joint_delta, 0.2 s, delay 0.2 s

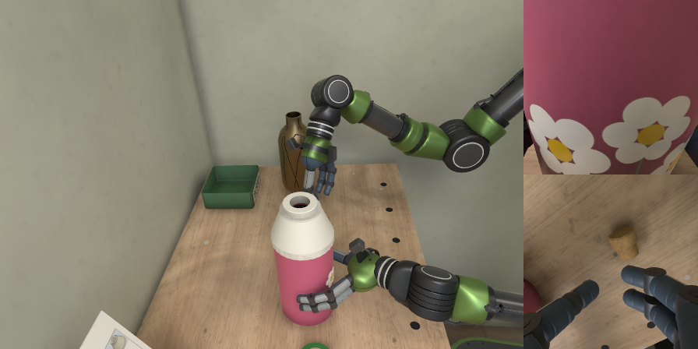R joints -15 34 91 32 -97 139, 634 -11 133, 0 1 -100, -36 -93 -1, 20, tips 0 -19 146, 12 18 147, -12 18 146. L joints 4 -9 109 65 -39 33, 630 206 79, 97 16 -19, 16 -99 0, 104, tips 0 59 145, 12 -62 146, -12 -62 147. Torso joints 618. Camera 507 735 686, 28 -79 -54, -96 -26 -11

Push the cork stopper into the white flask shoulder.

R503507486508494495523t500486500i500514500m500514500 L501500502500499500485t500454496i500538500m500537499
